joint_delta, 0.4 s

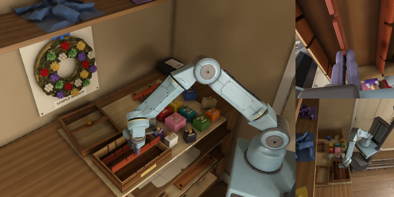R joints -5 46 27 92 -46 56 -32, 590 207 99, 6 -4 -100, 90 -44 7, 4. Torso joints 529. Camera 243 956 1015, 29 -74 -60, -93 -37 0

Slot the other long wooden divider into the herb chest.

R514520515471518533463496
